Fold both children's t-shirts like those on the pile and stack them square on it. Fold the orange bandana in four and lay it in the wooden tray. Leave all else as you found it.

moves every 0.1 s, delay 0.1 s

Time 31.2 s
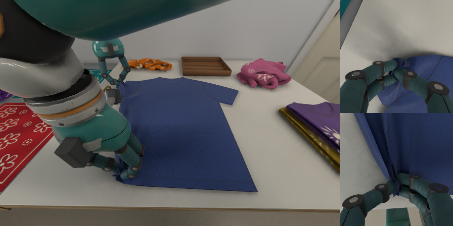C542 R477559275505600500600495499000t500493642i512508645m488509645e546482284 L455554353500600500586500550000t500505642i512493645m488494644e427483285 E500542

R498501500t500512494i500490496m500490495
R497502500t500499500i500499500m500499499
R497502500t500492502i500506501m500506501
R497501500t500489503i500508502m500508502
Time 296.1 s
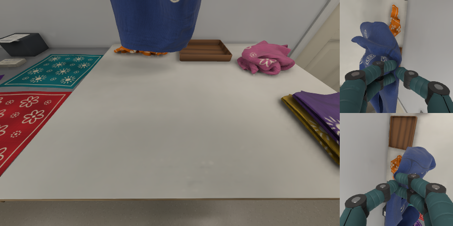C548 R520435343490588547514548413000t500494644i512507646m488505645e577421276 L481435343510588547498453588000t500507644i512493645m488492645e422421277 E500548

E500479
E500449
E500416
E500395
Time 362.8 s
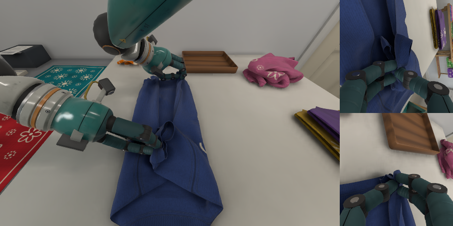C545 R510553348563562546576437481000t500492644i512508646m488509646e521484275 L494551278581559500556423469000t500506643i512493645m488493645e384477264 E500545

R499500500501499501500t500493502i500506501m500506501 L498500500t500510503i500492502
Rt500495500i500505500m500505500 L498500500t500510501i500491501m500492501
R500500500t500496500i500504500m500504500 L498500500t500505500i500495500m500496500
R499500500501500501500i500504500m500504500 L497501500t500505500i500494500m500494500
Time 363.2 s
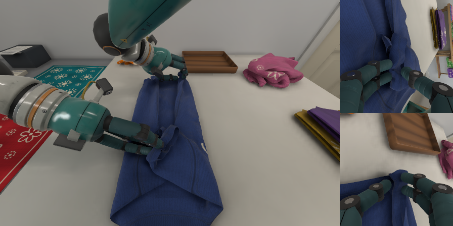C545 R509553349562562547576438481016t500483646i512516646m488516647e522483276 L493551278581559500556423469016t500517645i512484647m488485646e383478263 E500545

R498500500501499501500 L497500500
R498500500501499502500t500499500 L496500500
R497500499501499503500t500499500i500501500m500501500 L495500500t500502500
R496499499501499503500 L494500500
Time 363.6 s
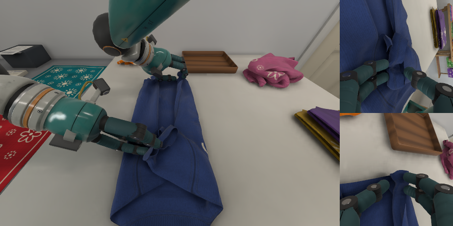C545 R508553348560563549578440481022t500480645i512519647m488519647e523481277 L491551278581559500556423469023t500521646i512480647m488480646e382479262 E500545

R494499499502499502500 L493499500
R492498500502499502500 L491499499m500498500
R490498499501498503500t500499500i500501500m500501500 L490498499
R490498499501498503500 L489498500
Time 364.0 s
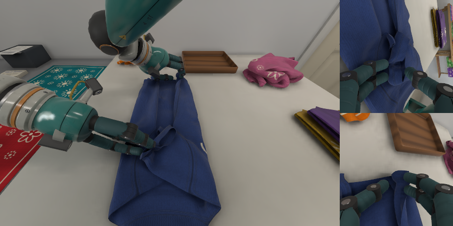C545 R505552348557564552580444481023t500480645i512519647m488519647e524479278 L488551278581559500556423469025t500522645i512480647m488480646e379480258 E500545

R491498500501499502500 L490499500m500500501
L494500500
hold
R500500500
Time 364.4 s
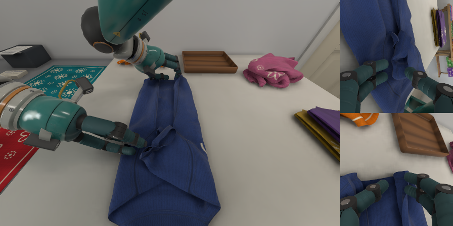C545 R502552348554565553582446482024t500479645i512520647m488520647e523479277 L485550278581559500556423469025t500522645i512480647m488479647e376480254 E500545

Lm500500499
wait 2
R500497499500501502500 L499496500499500502500t500501500i500499500m500499500
R500494499500502504500 L498492500499499504500i500498500
R500492499500502505500 L498490499499498505500m500499500
R500492498500502506500t500499500i500501500m500501500 L499491498498499505500t500501500i500498500m500498500e506473512
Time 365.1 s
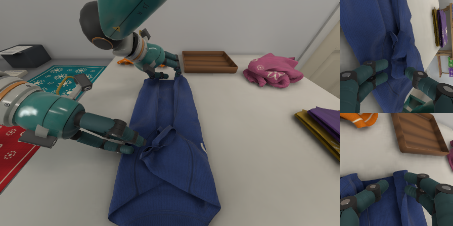C545 R502550348553566553583448481024t500479645i512520647m488520647e524476278 L484549278579561500558425469026t500522646i512479647m488479646e376476256 E500545

R500491498500502506500 L500490498498499505500t500501500e508474512
R500491499499502505500 L500490498498499506500t500502500m500498500
R500492498499502506500 L499490498498498507500i500499500
R500491498500502507500t500499500i500501500m500501500 L499490498498498507500t500502500i500498500m500498500
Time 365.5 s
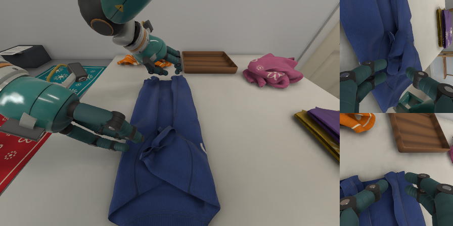C545 R502547347549571551587455478026t500478646i512521647m488521647e528471281 L484545277574568500565429473029t500524646i512477647m488477646e379465260 E500545

R501491498500503507500 L500491497497498507500m500499500e506484507
R501491497499504507500t500499500i500501500m500501500 L501493497497498508500t500503500i500497500m500497500e507487507
R501493498499505508500t500499500i500501500 L501495496498498508500e507492507
R500493498500507509500e509490503 L502496496498498509500t500504500i500496500m500496500
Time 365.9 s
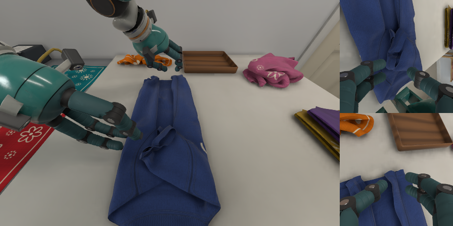C545 R502543346543576549590465475028t500477646i512522647m488522647e534466284 L483541276565576500574437477033t500526646i512475647m488476646e382458263 E500545

R501497497499510510500 L502500495497497510500t500505500i500495500m500495500
R502493499499513511500t500499500m500501500 L503498497498497510500t500504500i500496500
R504496498498515511500 L504500495497498510500t500506500i500493500m500493500
R505496498498515511500 L506500495497498510500t500503500i500496500m500496500
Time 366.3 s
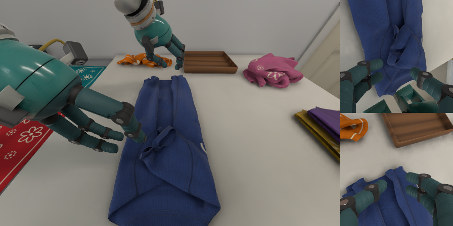C545 R502541345538583542590479461029t500476646i512522647m488522647e539463285 L483541274553585500583447482043t500531646i512471647m488471647e386456267 E500545

R506495498498514512500 L507500494497497510500t500508500i500492500m500492500
R507496498498514512500i500501500 L507500494498497510500t500504500i500497500m500497500
R508497498499514511500 L508500494498497510500t500509500i500491500m500491500
R508497497499514511500 L509500494497497510500t500503500i500496500m500497500
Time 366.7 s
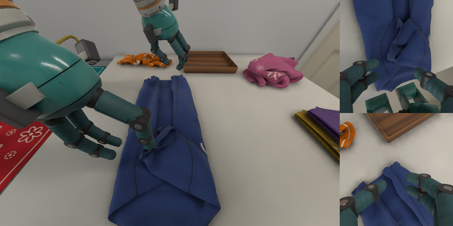C545 R505539344531590532581493442030t500476646i512523647m488523647e545461286 L486541272540592498591460487056t500537646i512464647m488464647e395455274 E500545

R509497498498514511500 L510501494497498510500t500509500i500491500m500491500
R510497499498513510500t500499500i500501500m500501500 L510501493498498510500t500503500i500496500m500496500
R510498498498512510500 L510502493498498509500t500509500i500492500m500491500e530495514
R510498498499512510500 L510502494498498508500t500504500i500496500m500496500
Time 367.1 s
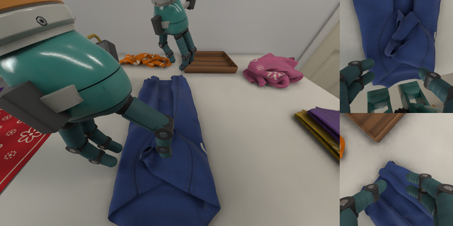C545 R508538343521594525568504426031t500476646i512523647m488523647e554460287 L489541269525597496596475492070t500544646i512457647m488457647e407454281 E500545

R509499498499511509500 L510502495498498508500t500508500i500492500m500492500
R509499498499510508500t500499500 L510501495498498507500t500504500i500496500m500496500
R509499498499509507500 L510502495498498506500t500506500i500493500m500493500
R508499499499509507500 L509502494499498506500t500503500i500497500m500497500
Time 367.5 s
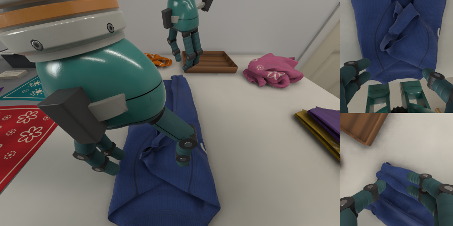C545 R512537342512597521553511416032t500475646i512524647m488524647e563460287 L493542266514599494599486496084t500551646i512450647m488450647e419453285 E500545

R508500499499508507500 L509502495499499506500t500505500i500495500m500495500
R508500498499508506500 L509502495499499506500t500503500m500497500
R508499499499508506500 L508502495499498505500t500505500i500495500m500495500
R507500499499506506500 L508502496499498505500
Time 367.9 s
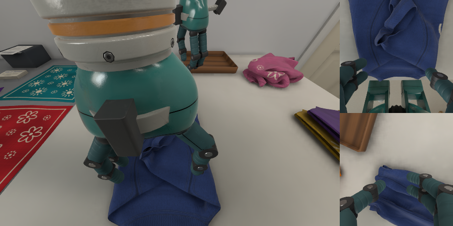C545 R516537341504598518540515410033t500474646i512524647m488524647e571460287 L497543264504600492600496498094t500556646i512445647m488445647e429453287 E500545

R504500499499504503500
R501500500 L502501499
R499499501500500500500
R499500500
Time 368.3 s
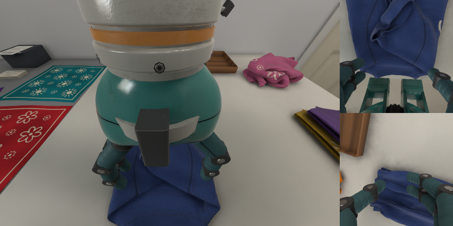C545 R518537341500599517533516407033t500474646i512524647m488524647e574461286 L499544262500600492600500500100t500559646i512442647m488442647e434453288 E500545

L500501500t500501500i500499500m500499500
L500508500
L500516500502500501500t500502500i500498500m500498500
L500519499
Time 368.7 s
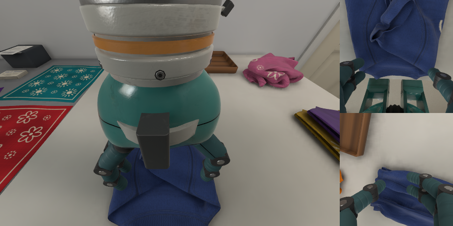C545 R517537341500598517533516407033t500474646i512524647m488524647e574461286 L499546262500600492600500500101t500560646i512442647m488442647e436456288 E500545

L500517500502501501500
L501510500i500500499
L500503500501500500500i500500499
hold
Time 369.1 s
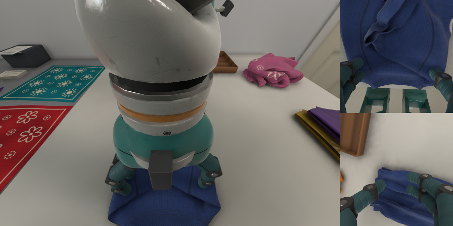C545 R517537341500599517534516407033t500474646i512524647m488524647e574461286 L499552262499600494600501499104t500561646i512441647m488440647e437459289 E500545

hold
L500503500
L500506500
L500508500e504502500
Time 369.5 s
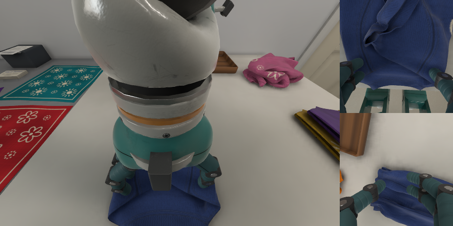C545 R517537341500598517534516407033t500474646i512524647m488524647e574461286 L499552262499600495600501499104t500561646i512441646m488440647e437459289 E500545

L500508500
L501507500
L500507500
hold
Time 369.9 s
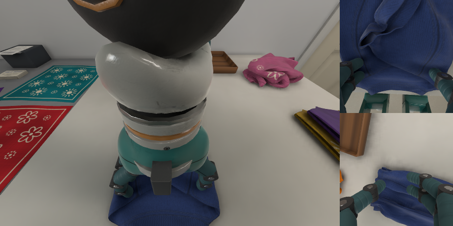C545 R517537341500599517533516407033t500474646i512524647m488524647e574461286 L499556262499600495600501499104t500561646i512441646m488440647e439461289 E500545

hold
hold
L500503500t500499499
L500504500
hold
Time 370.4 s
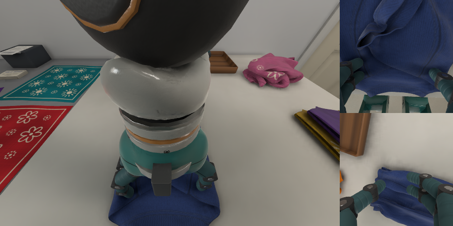C545 R517537341500599517534516407033t500474646i512524647m488524647e574461286 L499557262499600495600501499104t500561646i512440646m488440647e439462289 E500545

hold
L499503497t500499501i500501501m500501500
L499503494499500500500
L499503492498500500500
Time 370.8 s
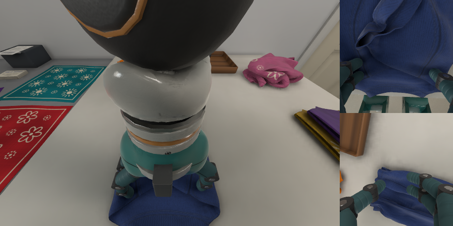C545 R517537341500599517534516407033t500474646i512524647m488524647e574461286 L499557262499600495600501499105t500561645i512440646m488440647e439462289 E500545

L499503490497500500500
L500503488497500501500
L500503487497500501500i500502501
L499503487497500500500
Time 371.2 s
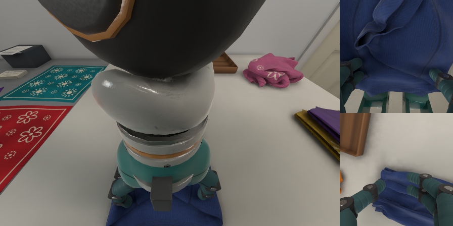C545 R517537341500599517534516407033t500474646i512524647m488524647e574461286 L500557258499600492600501499105t500561645i512439646m488440647e440463289 E500545

L499503487497500500500t500498501i500503501
L499503488497500500500
L499503489497500500500
L500504490
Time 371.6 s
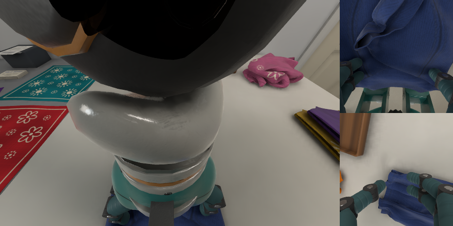C545 R517537341500599517534516407033t500474646i512524647m488524647e574461286 L499557254499599489600501499104t500561646i512439647m488440647e440464289 E500545

L500504491498500500500i500504501
hold
hold
hold
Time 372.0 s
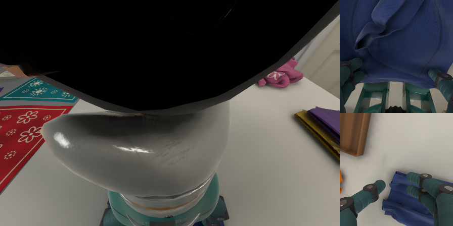C545 R517537341500599517533516407033t500474646i512524647m488524647e574461286 L499557251499599487600501499104t500561646i512439647m488440647e440465289 E500545

hold
Lt500499500i500505501
L499501498499499500500i500502500
R500500499500501501500 L498489501499498500500t500493501i500506501m500506501
R499500499499502501500 L498478505499497500500t500486501i500511501m500511501
L498474508500497499500t500482501i500514501m500515501
R498501499499502501500 L498477509500496499500t500489500i500509500m500509500
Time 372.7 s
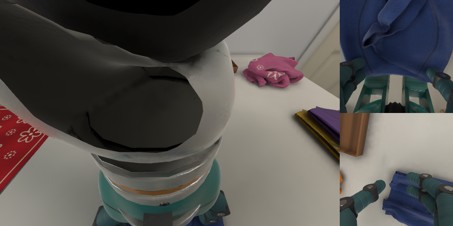C545 R517537340500599517532516407033t500474646i512524647m488524647e574461286 L499552252499599486600501502093t500555646i512444647m488445647e438461289 E500545

R498501499499502501500 L497483511500493500500t500507499i500497499m500497499
R499501499499502501500 L495489513500491500500t500508499i500499499m500498499e487488498
R499501499498503501500 L493491516501489499500i500496499m500496499
R498502498498503501500t500501500 L491491519502487499500t500498499i500502499m500501499
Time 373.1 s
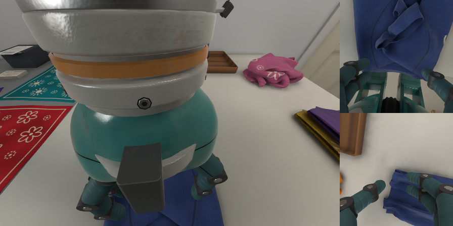C545 R517537340499599515529515405033t500474646i512524647m488524647e574461286 L497543258501599487599500513085t500552646i512450647m488450647e430454288 E500545

R497502498498503501500 L489491522501486499500t500494500i500503500m500504500
R497502498498503501500 L488492525501486499500t500495500i500505500
R498503499499503501500 L486492529502485500500t500496500i500502500m500502500
R498503499499503502500 L484492532502484500500t500493499i500505500m500505500
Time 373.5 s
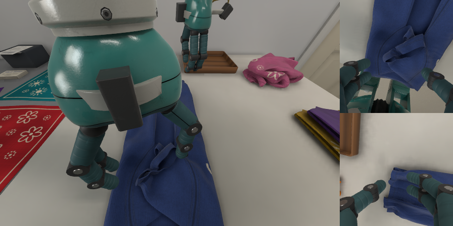C545 R515538339498599512524512404032t500475646i512524647m488524647e573462286 L492540268505599490594498534077t500547646i512453646m488453647e420451285 E500545

R498503498498503502500 L484493535502483499500t500499500
R497503498498504502500i500499500 L484495537502483499500t500499500i500505500m500505500
R497503499498504501500 L485496537502483499500t500496500i500505500m500505500e485495493
R497503499497504501500 L487496537502482499500i500502500m500502500
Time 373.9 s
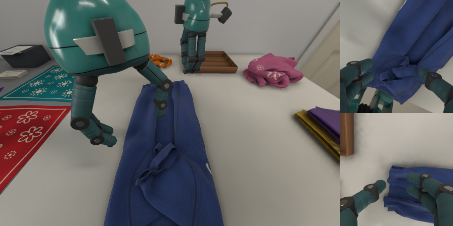C545 R514539338495599510518511402032t500475646i512524647m488524647e573463286 L486537284509599494582496557070t500545646i512457646m488458647e411449282 E500545

R497503498497503501500 L490497537502482499500t500489499i500506500m500506500
R497505498497503501500 L493499535502482500500t500495500
R496505499497503501500 L496501534501482501500t500495500i500505500m500505500
R497506499497504501500 L499503533499483501500t500496500i500505500m500505500
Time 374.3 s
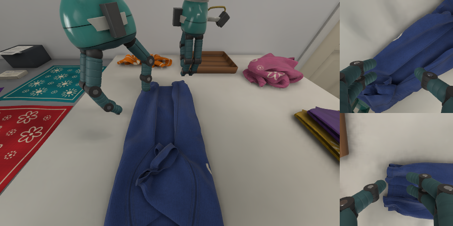C545 R513541338495600506514507401032t500475646i512523647m488524647e571465287 L482536299510599499565494575057t500536645i512462646m488462647e409449281 E500545

R498506499497504501500 L499505531498484500500t500496500i500505500m500505500
R497507498497503501500 L499507529498484500500t500495500i500505500m500505500
R497507498498503501500 L499508528498485501500i500505500m500505500
R497506499498503500500 L499509526499486501500t500497500i500503500m500503500
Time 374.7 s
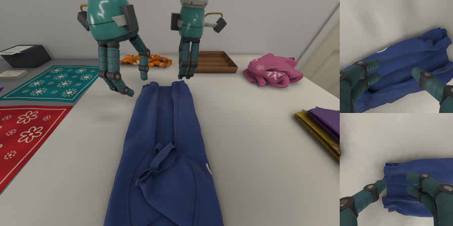C545 R512543337493600502508503400031t500475646i512523647m488524647e569467287 L482538312510599499544497590048t500532645i512467646m488467647e413453283 E500545

R498506500498502500500 L499510525499486501500t500491498i500507499m500507499
R497506499498502501500 L499510524499487501500t500499500i500501500m500501500
R497506499498502501500 L500510521499489500500t500496499i500504499m500504499e514508505
R498506499498502500500 L499510519499489500500t500500501i500503500m500503500
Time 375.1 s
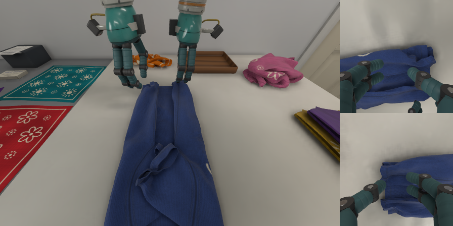C545 R510546336492600499504499400031t500475646i512523647m488524647e567470287 L482542325509600497522501598037t500526644i512472646m488473646e420458286 E500545

R498506499498502500500 L499510519499490500500t500498500i500502500m500502500
R498505499499502500500 L499511518499491501500t500493499i500505499m500505499
R498505500499502501500 L500510517499491501500t500499500i500500501m500501500
R499504500 L500509514500492500500t500494499i500505499m500505499
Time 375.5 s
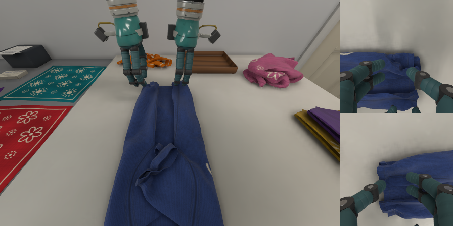C545 R509548336492600497501497400031t500475646i512523647m488524647e565471287 L482546332509600496509503600032t500524645i512475646m488475646e425462287 E500545

R500503500499501500500 L500505508500495500500t500502501i500498501m500498501
Lt500497500i500503500m500502500
Lt500504501i500499501m500499501
hold
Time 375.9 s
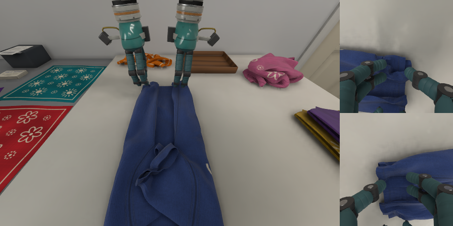C545 R509550336491600496499496400031t500475646i512523647m488524647e564472287 L482549336509600496501504600028t500522645i512477646m488477646e428465288 E500545

hold
hold
L500501501
hold
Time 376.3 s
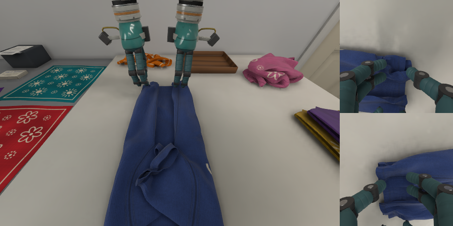C545 R509550336491600496499496400031t500475646i512523647m488524647e564472287 L482549336509600496501504600031t500524645i512477647m488477647e428464288 E500545

hold
hold
R499503499 L502503497
R499506499500500499500 L504506495500500501500
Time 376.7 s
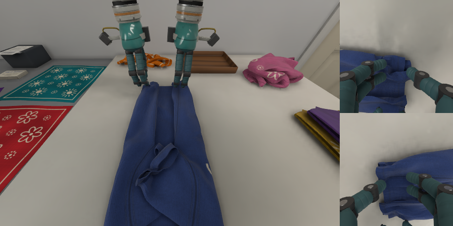C545 R509550336491600496499496400031t500475646i512523647m488524647e564472287 L482549336509600497501503600031t500525645i512477647m488477647e428465288 E500545

R499508499 L505507494
R499507500500500499500 L505506495500500501500
R500505500 L503504497500500501500
hold
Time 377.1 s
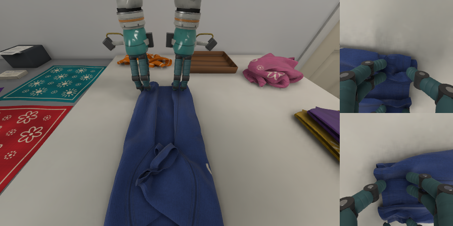C545 R509553336493600496499496400031t500475646i512523647m488524647e563474287 L484552334507600496501504600031t500525645i512477647m488477647e429466288 E500545

hold
hold
R500502500 L500503500
R500505500 L500506500
R500508500 L500508500
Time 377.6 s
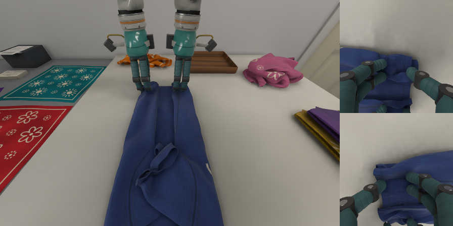C545 R509554336493600496499496400031t500475646i512523647m488524647e563474287 L484553334507600496501504600031t500525645i512477647m488477647e429466288 E500545

R500509501 L500509501
R500509501 L500509500
R499507500 L501507500
hold
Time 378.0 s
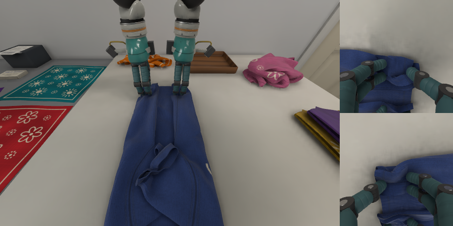C545 R509557336493600496499496400031t500476645i512523647m488524647e561477286 L484557334507600497501503600031t500525645i512477647m488477647e431469288 E500545

R500504499 L500502500
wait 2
Ri500501500
L500502500t500500501
Li500499500
Rt500499501
hold
Rt500498501
Li500498501
Lm500499500
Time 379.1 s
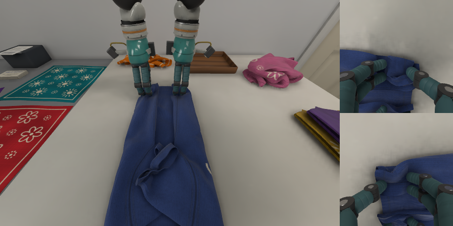C545 R509557336493600496499496400031t500476645i512524647m488524647e562477287 L484557334507600497501503600031t500524646i512477646m488477646e431469288 E500545

Rt500502500i500498499m500496499 Lt500497499i500501500m500501500
Rt500507498i500494498m500493498 L500503500t500493498i500504499m500505499
R500504498t500512496i500490497m500489496 L500503499t500488496i500508498m500509498
Rt500515495i500488497m500488496 Lt500485495i500511497m500512497
R501503498t500512496m500490497 L499502500t500487495i500510497m500511497
Rt500508498i500492499m500493499 Lt500491497i500509498m500509498
